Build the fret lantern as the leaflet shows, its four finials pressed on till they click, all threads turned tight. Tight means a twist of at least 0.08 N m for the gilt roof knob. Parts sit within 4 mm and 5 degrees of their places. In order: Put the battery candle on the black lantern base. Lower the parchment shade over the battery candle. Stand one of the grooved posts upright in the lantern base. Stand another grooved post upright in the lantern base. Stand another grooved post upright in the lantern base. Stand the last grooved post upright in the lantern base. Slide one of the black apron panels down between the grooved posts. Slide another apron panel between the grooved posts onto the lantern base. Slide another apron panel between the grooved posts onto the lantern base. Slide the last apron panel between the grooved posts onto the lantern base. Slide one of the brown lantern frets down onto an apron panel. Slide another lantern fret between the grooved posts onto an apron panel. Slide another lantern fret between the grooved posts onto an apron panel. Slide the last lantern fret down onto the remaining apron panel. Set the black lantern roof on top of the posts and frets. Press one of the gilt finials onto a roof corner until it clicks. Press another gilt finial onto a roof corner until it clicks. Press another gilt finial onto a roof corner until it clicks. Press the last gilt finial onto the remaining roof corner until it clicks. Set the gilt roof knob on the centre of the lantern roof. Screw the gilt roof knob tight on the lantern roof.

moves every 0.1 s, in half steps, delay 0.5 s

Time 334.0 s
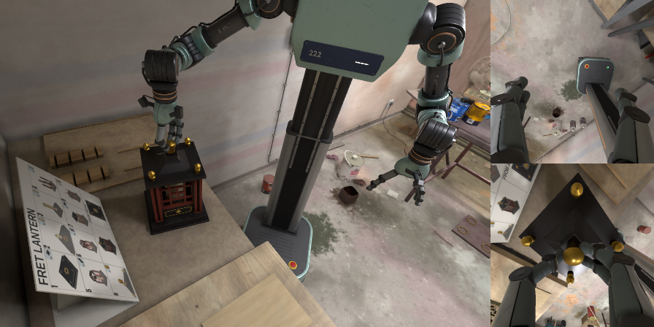C542 R460634406500600500528500596022t500480645i512519646m488520646e461595483 L640656398500600500403500525126t500575645i512426647m488426647e680615464

R500498504500618500500
R502498503500618500500
R502498503500618500500
R502498503500620500500
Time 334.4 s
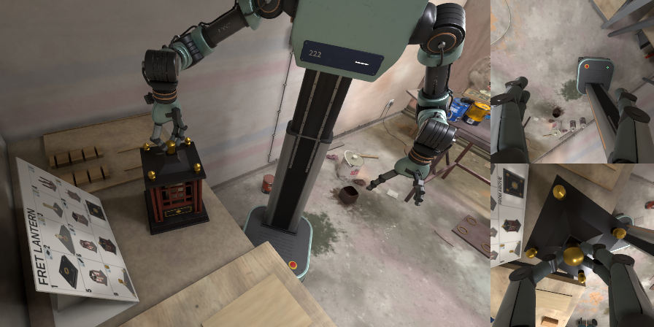C542 R460634406500600499564501577022t500480645i512519646m488520646e461595483 L640656398500600500403500525126t500575645i512426647m488426647e680615464

R502498503498616501500
R502498503498618501500
R502498503500618500500
R502498503499620498500
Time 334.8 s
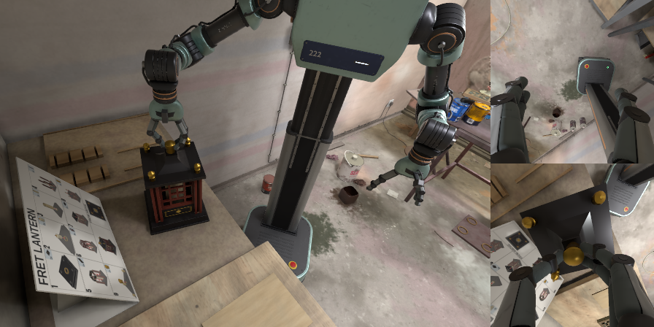C542 R460634406500600500600500501022t500480645i512519646m488520646e461594484 L640656398500600500403500525126t500575645i512426647m488426647e680615464

R502498503500618500500
R502498503500618500500
R503498501498618501500
R503498501498618501500
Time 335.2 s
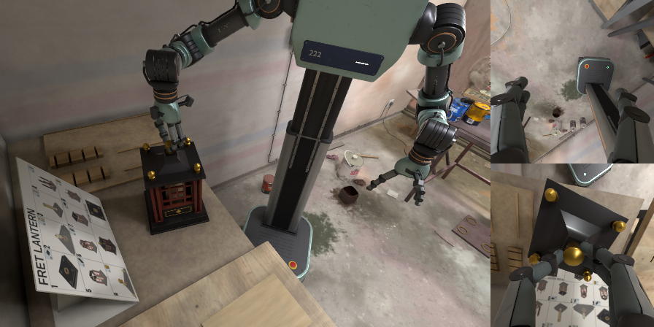C542 R460634407499600500566500425022t500480645i512519646m488520646e460594484 L640656398500600500403500525126t500575645i512426647m488426647e680615464

R504498502500618500500
R501498502499620498500
R501498502500618500500
R503498501500618500500
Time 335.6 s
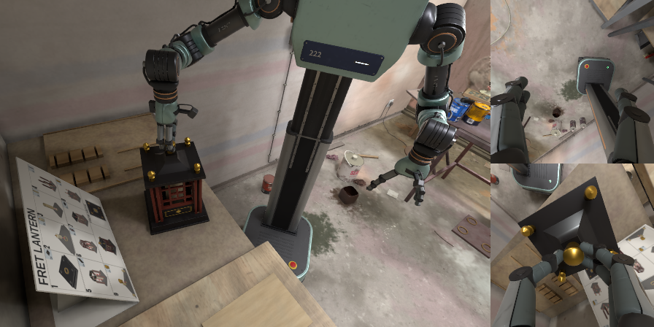C542 R460634407500600500485500401022t500480645i512519646m488520646e460594484 L640656398500600500403500525126t500575645i512426647m488426647e680615464

R503498501500618500500
R501498502500620500500
R501498502498620501500
R501498502498618501500
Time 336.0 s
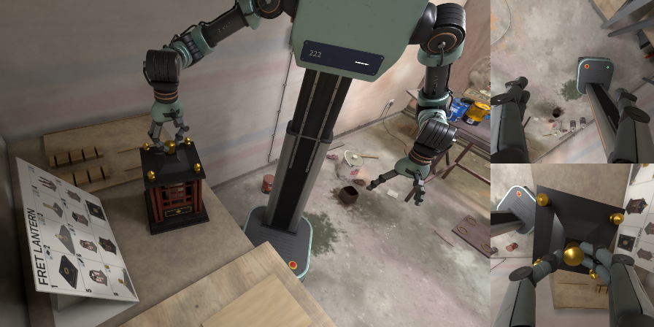C542 R460634407500600500415500448022t500480645i512519646m488520646e461594484 L640656398500600500403500525126t500575645i512426647m488426647e680615464

R501498502500616500500
R501498502499600498500
R501498502500574500500
R501498502500542500500
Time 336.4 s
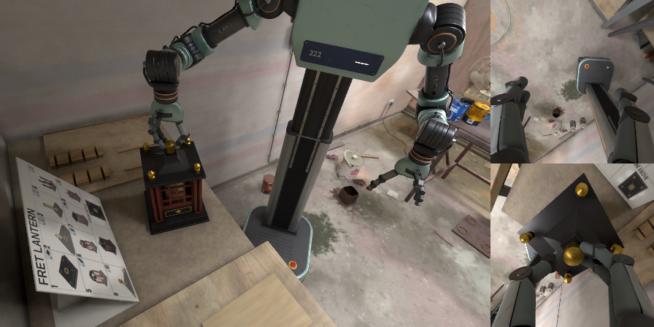C542 R460634406500600500405500532022t500480645i512519646m488520646e461595483 L640656398500600500403500525126t500575645i512426647m488426647e680615464

R503498501500516500500
hold
hold
R501498502498500501500t500513495i500489496m500490497
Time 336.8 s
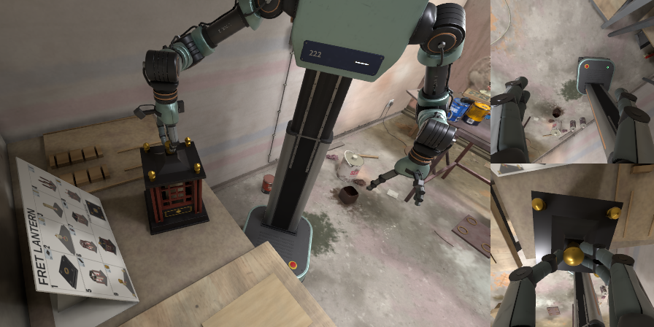C542 R460634406500600500454500589022t500480645i512519646m488520646e461595483 L640656398500600500403500525126t500575645i512426647m488426647e680615464

Rt500506498i500495499m500496499
Rt500499500i500501500m500501500
Rt500498500i500502500m500502500
Rt500497500i500503500m500503500
Rt500497500i500504500m500504500
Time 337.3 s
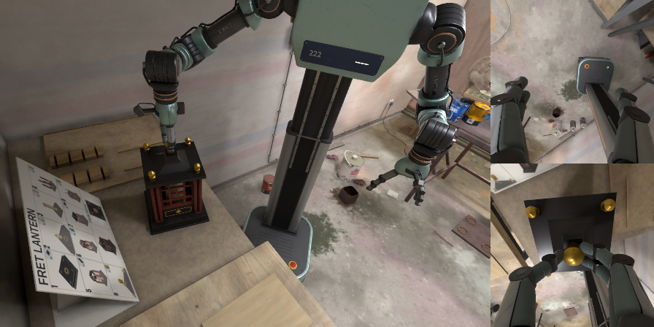C542 R460634406500600500466500594022t500480645i512519646m488520646e461595483 L640656398500600500403500525126t500575645i512426647m488426647e680615464

Rt500496500i500505500m500504500
hold
hold
Rt500499500
R502498503500498500500
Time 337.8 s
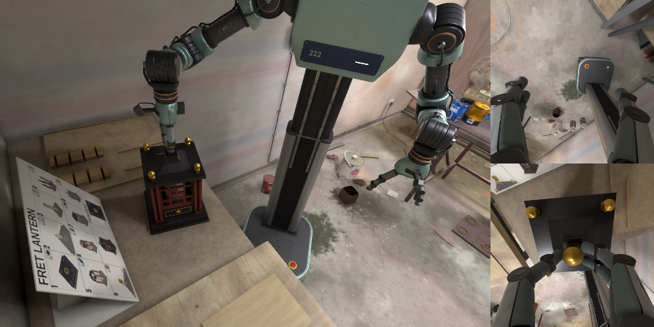C542 R460634406499600499466500594027t500477645i512521647m488522646e461595483 L640656398500600500403500525126t500575645i512426647m488426647e680615464

R502498503500482500500
R501496502500460500500
R503496501500430500500
R504496502500404500500
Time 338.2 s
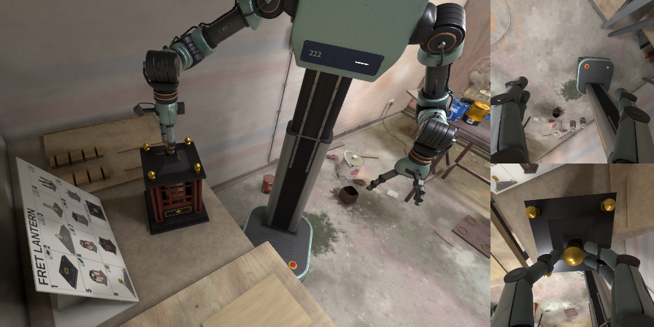C542 R460634406499600499466500594035t500474645i512526647m488526646e461595483 L640656398500600500403500525126t500575645i512426647m488426647e680615464

R505498504500392500500
R503496505501390502500
R502496503501390502500
R502496503500390500500
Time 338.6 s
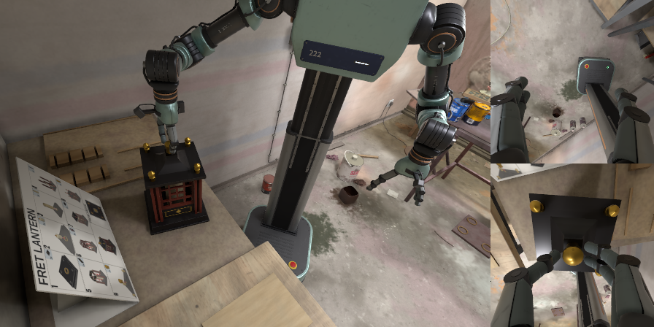C542 R460634406500600500447500585036t500473645i512526647m488526646e461595483 L640656398500600500403500525126t500575645i512426647m488426647e680615464

R502498503500390500500
R502498503500390500500
R500498504500390500500
R500498504500390500500
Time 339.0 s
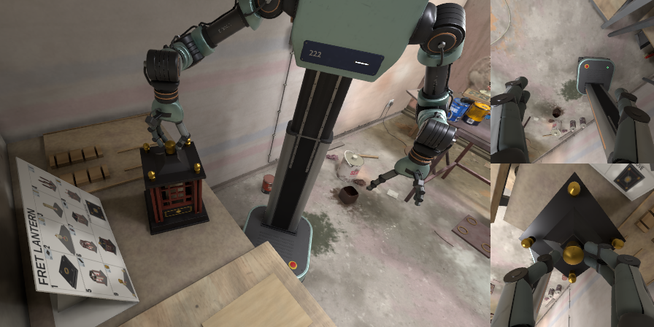C542 R461633406499600500403499523036t500473645i512526647m488526646e461595484 L640656398500600500403500525126t500575645i512426647m488426647e680615464

R499498503500392500500
R501498502500388500500
R500498500501388502500
R501498502501392502500
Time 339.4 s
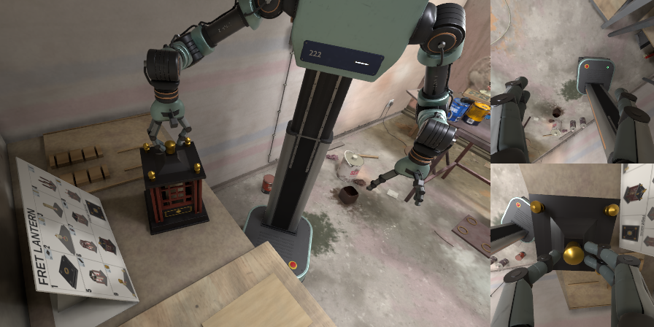C542 R461633407500600499417499445036t500473645i512526647m488526646e461594484 L640656398500600500403500525126t500575645i512426647m488426647e680615464

R501496502500390500500
R499496503500390500500
R499498503500392500500
R501500502500388500500
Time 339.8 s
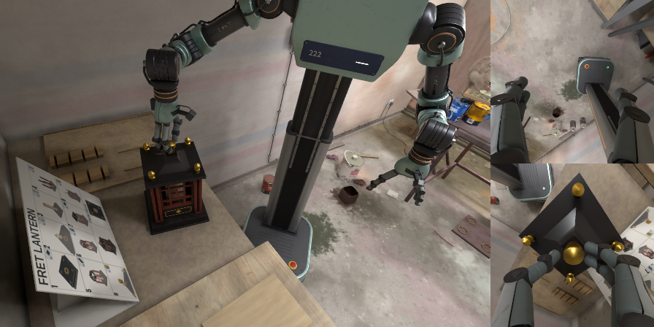C542 R460633407500600500483500401036t500473645i512526647m488526646e460593484 L640656398500600500403500525126t500575645i512426647m488426647e680615464

R501498502500388500500
R500498500501392502500
R502498499501390502500
R503498501500390500500
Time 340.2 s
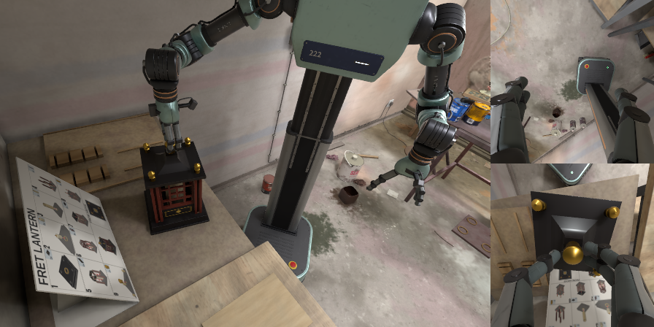C542 R460633407500600500559500419036t500473645i512526647m488526646e460593484 L640656398500600500403500525126t500575645i512426647m488426647e680615464

R503498501500392500500
R502498503500388500500
R503498501500388500500
R503498501500390500500
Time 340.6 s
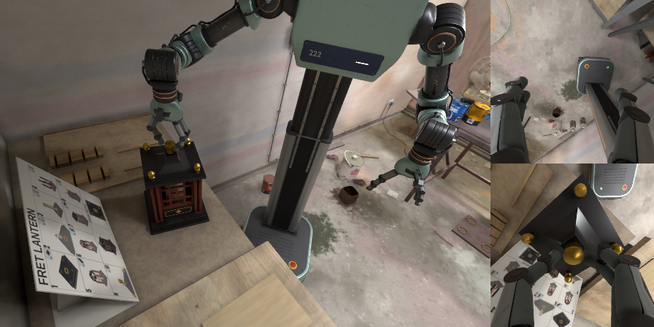C542 R460633406499600500599500488036t500473645i512526647m488526646e460594484 L640656398500600500403500525126t500575645i512426647m488426647e680615464

R503498501500408500500
R503496501500430500500t500502500i500497500m500498500
R504496502500460500500t500505500i500495500m500496500
R502498503498486501500i500495500m500496500
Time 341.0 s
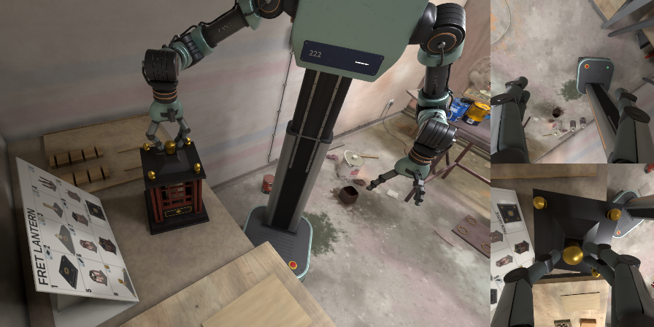C542 R460633406500600500577500564036t500473645i512526647m488526646e461594483 L640656398500600500403500525126t500575645i512426647m488426647e680615464

Rt500505500i500495500m500496500
Rt500505500i500495500m500496500
Rt500501500i500495500m500496500
Rt500499500i500500499m500496501
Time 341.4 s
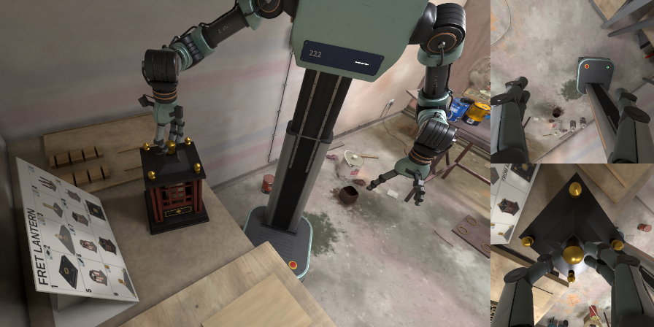C542 R460633406500600500527500596034t500474645i512525647m488525646e461595483 L640656398500600500403500525126t500575645i512426647m488426647e680615464

Rt500504499i500497499m500499500
Rt500511496i500493497m500495498
Rt500517494i500489497m500491496
Rt500513495i500491497m500492497
R501498502500520500500t500512496
R501498502500544500500i500491497
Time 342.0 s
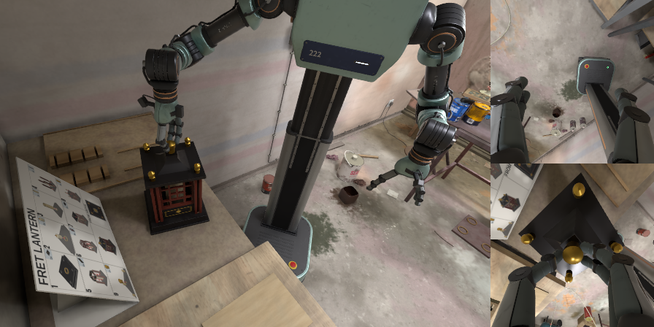C542 R460633406500600499524501597026t500477646i512520647m488520647e461594484 L640656398500600500403500525126t500575645i512426647m488426647e680615464

R502498503500576500500
R502498503500600500500
R500498504500614500500i500490497m500492497
R499498503500620500500t500514495i500489497m500491497
R500498504500618500500t500515494i500488496m500489496
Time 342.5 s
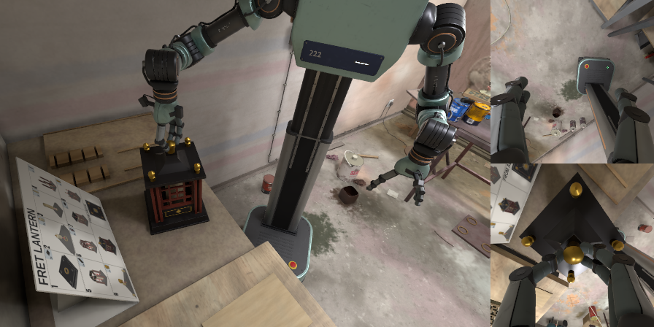C542 R460633406500600500534501594022t500480645i512520646m488520646e461594483 L640656398500600500403500525126t500575645i512426647m488426647e680615464

R502498503500616500500t500516494i500487496
R502498503498618501500
R502498503498618501500
R503498505500618500500
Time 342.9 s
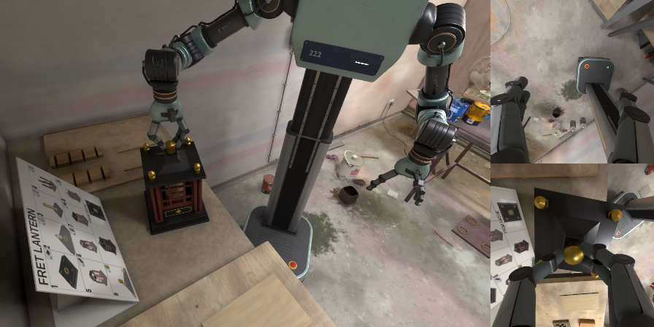C542 R460633406500600500589500546022t500480645i512519646m488519646e461594483 L640656398500600500403500525126t500575645i512426647m488426647e680615464

R502498503499616498500
R504498502499618498500
R504498502500620500500
R504498502500618500500
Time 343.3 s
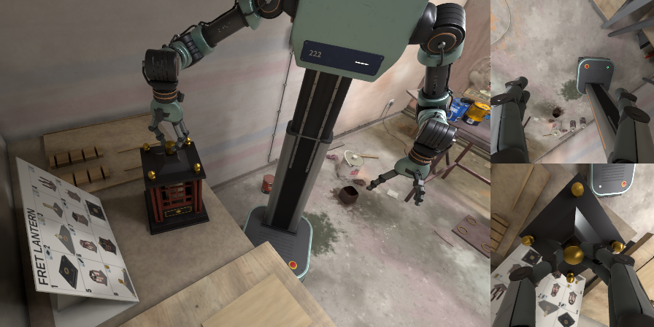C542 R460634407499600500592501462022t500480645i512519646m488519646e460594484 L640656398500600500403500525126t500575645i512426647m488426647e680615464

R504498502498620501500
R504498502498618501500
R503498501500616500500
R503498501500620500500
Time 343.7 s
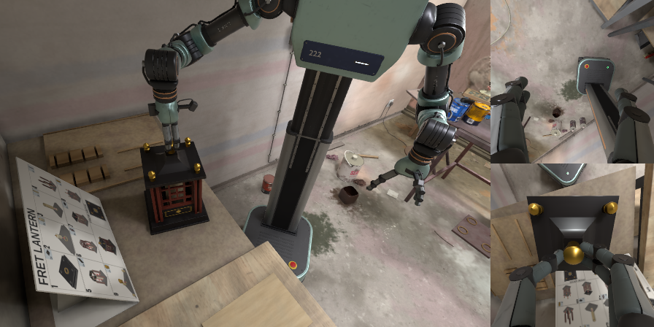C542 R460634407500600500532500405022t500480645i512519646m488519646e460593484 L640656398500600500403500525126t500575645i512426647m488426647e680615464

R503498501500620500500
R503498501500618500500
R503498501500620500500
R503498501498620501500
